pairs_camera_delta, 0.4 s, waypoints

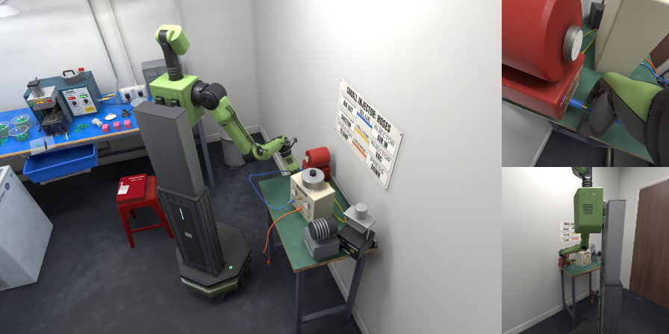R 277 32 1924, 34 53 78, 26 74 -62, 13, tips 17 27 106, 17 67 107, 6 43 74, -10 40 66. Base. Camera 2131, -7 -76 -65

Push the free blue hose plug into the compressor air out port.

position x=+1 y=+0 z=+1 grip=-7 thumb thumb_x=+0 thumb_y=+4 thumb_z=+0 index index_x=+0 index_y=-5 index_z=+0 middle middle_x=+0 middle_y=+0 middle_z=+0 ring ring_x=+0 ring_y=+0 ring_z=+1 | base forward=+0 left=+0 turn_left=+0.0
